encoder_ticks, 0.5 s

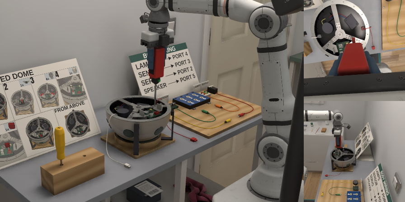R joints -16 6 87 0 86 -159, 498 123 295, 1 0 -100, -9 -100 0, 42. Torso joints 387. Base. Camera -587 1224 795, 65 -65 -38, -70 -72 3
1869,2121,3036,2047,3030,237,42,387,0,0,2048

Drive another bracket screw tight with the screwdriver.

1871,2122,3019,2049,3051,224,32,387,0,0,2048
